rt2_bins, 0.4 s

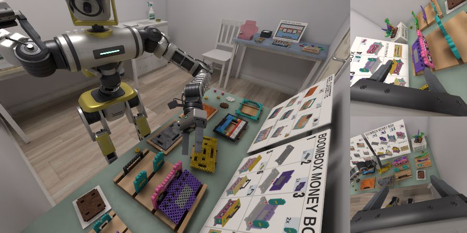R 248 -255 1196, 64 23 -73, 26 -96 -8, 110. L 535 46 919, 62 -60 -51, -60 6 -80, 83. Base. Camera 749 -209 1325, -59 50 -64, 63 77 3

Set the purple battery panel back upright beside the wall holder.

0 128 128 128 128 128 128 0 128 127 100 132 79 110 63 128 128 128
